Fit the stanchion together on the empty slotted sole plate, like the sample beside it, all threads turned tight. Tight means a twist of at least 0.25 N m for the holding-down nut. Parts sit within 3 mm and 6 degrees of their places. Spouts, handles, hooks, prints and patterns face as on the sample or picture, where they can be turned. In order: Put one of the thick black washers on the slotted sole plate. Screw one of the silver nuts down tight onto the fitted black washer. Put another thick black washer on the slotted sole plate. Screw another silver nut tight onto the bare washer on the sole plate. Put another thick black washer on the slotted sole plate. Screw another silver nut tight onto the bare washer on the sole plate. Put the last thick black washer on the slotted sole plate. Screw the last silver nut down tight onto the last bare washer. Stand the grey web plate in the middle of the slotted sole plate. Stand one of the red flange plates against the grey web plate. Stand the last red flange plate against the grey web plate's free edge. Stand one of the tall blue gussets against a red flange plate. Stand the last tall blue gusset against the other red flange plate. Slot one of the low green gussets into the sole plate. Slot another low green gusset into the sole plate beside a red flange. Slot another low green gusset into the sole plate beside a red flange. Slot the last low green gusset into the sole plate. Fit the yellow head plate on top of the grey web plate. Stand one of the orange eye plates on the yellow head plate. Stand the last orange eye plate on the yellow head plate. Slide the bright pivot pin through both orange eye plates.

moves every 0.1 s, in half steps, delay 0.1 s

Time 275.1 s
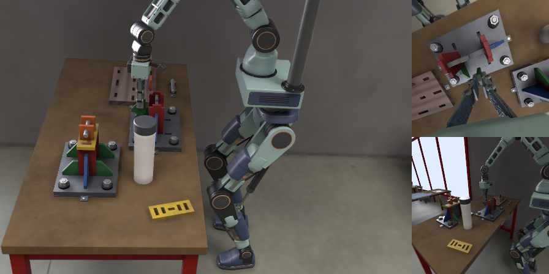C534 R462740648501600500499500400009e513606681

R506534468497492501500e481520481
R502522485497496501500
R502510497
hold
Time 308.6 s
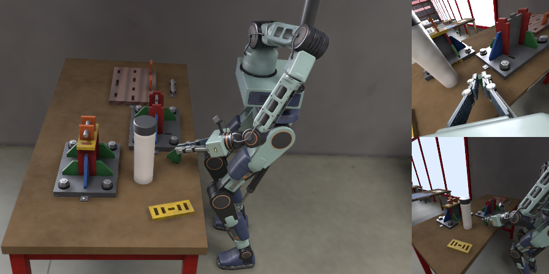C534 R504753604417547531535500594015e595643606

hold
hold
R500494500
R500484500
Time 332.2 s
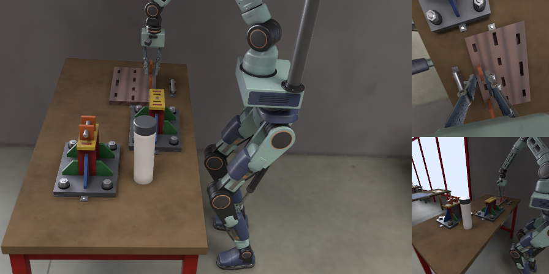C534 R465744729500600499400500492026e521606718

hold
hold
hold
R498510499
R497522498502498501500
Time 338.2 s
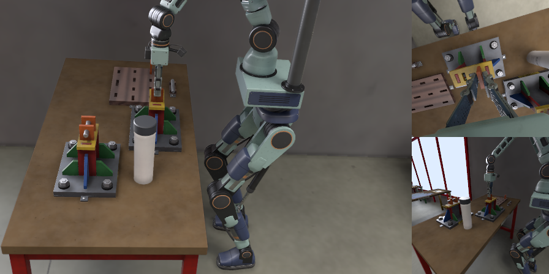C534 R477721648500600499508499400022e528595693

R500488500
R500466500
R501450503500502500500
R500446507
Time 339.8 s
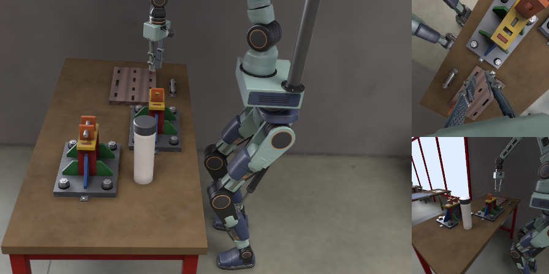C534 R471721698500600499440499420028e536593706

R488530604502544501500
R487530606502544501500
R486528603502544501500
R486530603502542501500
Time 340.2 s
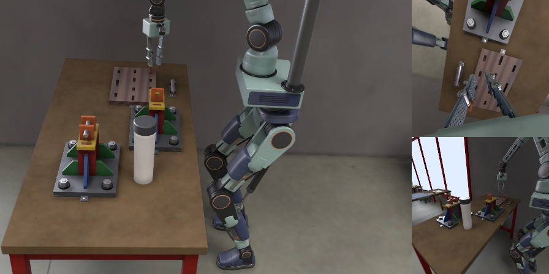C534 R468728721500600499416500445028e532597714

R488530604502538501500
R488530604503534499500
R489528602502532501500
R489530602502530501500
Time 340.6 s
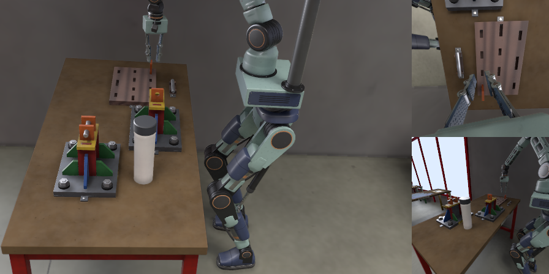C534 R465734743500600500404500472028e527605724

R489530595500524500500
R489530583500518500500
R493526560502512501500
R496520533
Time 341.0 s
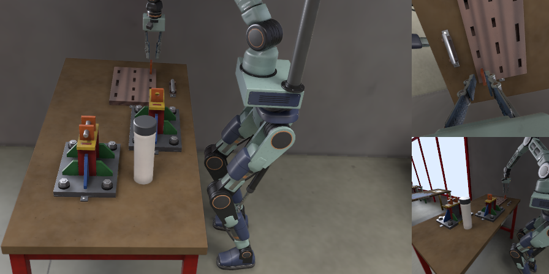C534 R462741764501600499401501490028e523614734

R497512512
R499506502
hold
hold
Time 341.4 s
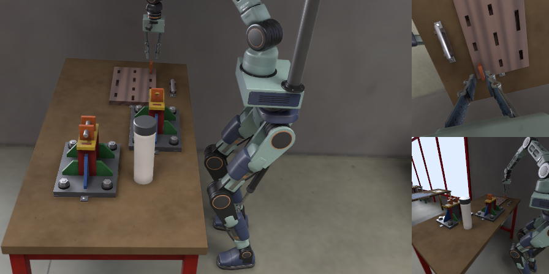C534 R462744768500600500400500492028e521617736

hold
R500500500
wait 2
R497510498
R493522496500502500500
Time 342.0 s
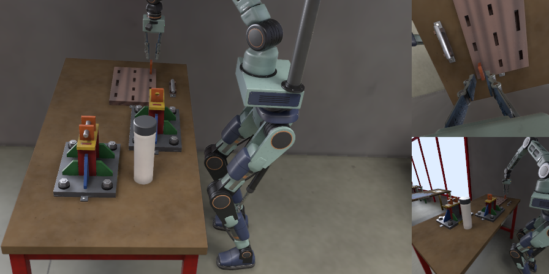C534 R462744768500600500400500492028e521617736

R495540497
R497548501
R499536502
R500516500500500500500
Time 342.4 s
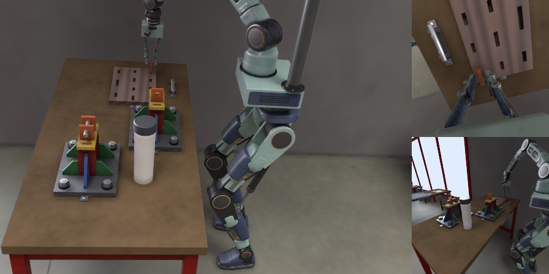C534 R461751768500600500400500493028e518622738

hold
hold
R500500500500500500472
hold
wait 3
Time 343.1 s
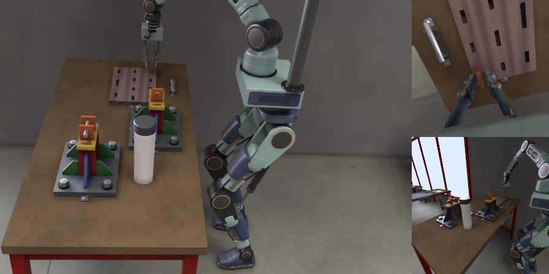C534 R461753768500600500400500493028e517623738

hold
hold
hold
hold
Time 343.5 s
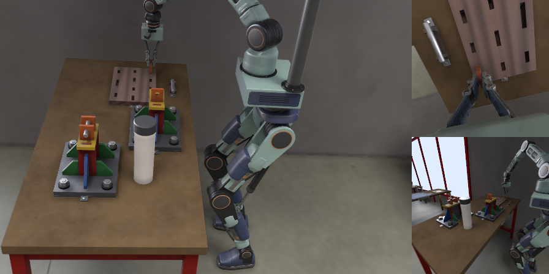C534 R461753768500600500400500493010e517623738

hold
hold
hold
R500482500
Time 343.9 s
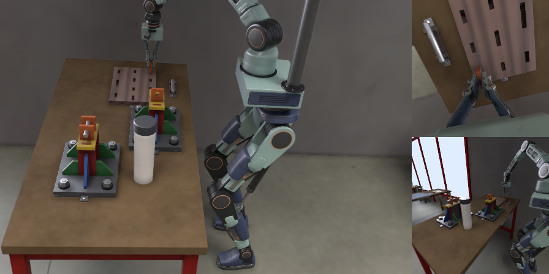C534 R461753768500600500400500493009e517623738

R500464496
R503450476
R507448448
R510452421500512500500
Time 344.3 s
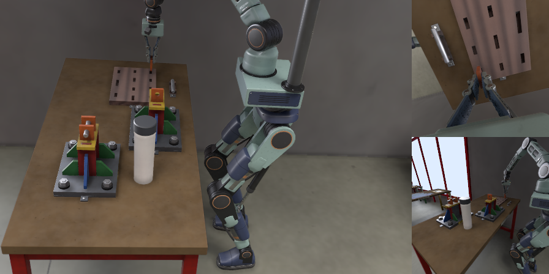C534 R462746764500600500400500493009e520618736

R512456403500530500500
R513458394498546499500
R515460395498556499500
R514462397498564499500
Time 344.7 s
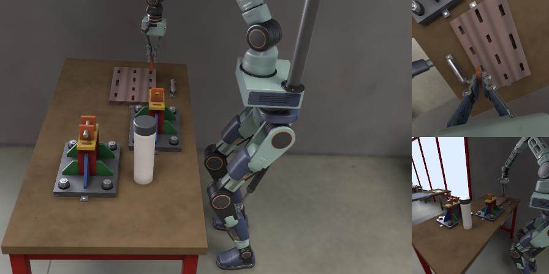C534 R464737743500600500402500519009e523607723

R515462395498568499500
R514462397498568499500
R514462397498566499500
R513462394498566499500
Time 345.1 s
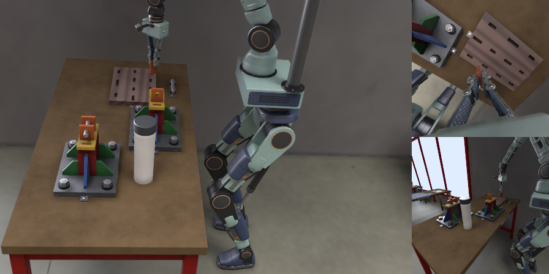C534 R467729721500600500423500564009e527598706

R514462397498566499500
R514462397498566499500
R514462397498562499500
R515464395500556500500
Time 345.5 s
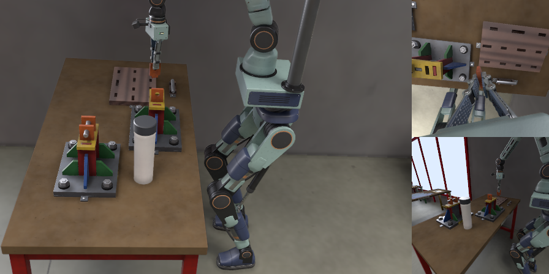C534 R471721699501600500461500592009e534592693

R514466393499550502500
R515470395497538501500
R515476395498526499500
R513488402498510499500
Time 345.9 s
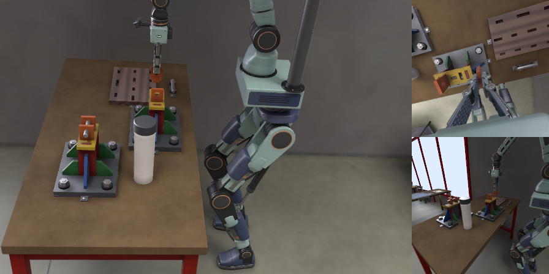C534 R474714676500600500493500600009e541589685

R512500415498498499500
R507510448497494501500
R502514478497494501500
R502510494
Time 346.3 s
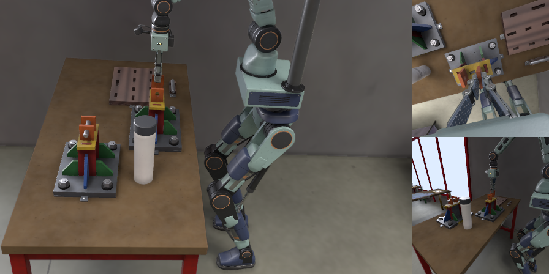C534 R476715661500600499493501600009e542589680

hold
hold
hold
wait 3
R497502501504500493500
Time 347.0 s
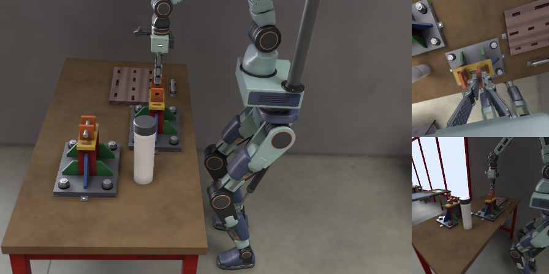C534 R476716661501600499492501600009e541589680

R496508502505500489500
R494512501504500490500
R499510502
R503514499
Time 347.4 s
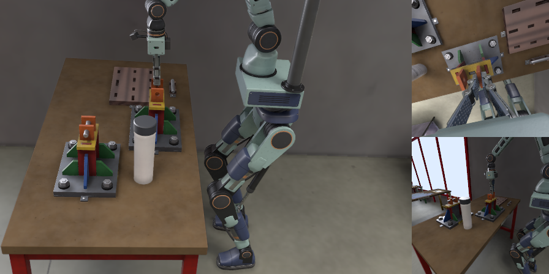C534 R475718661507600501492499600009e536591679

R502520501
R500514500
hold
hold
R500506500500500500515
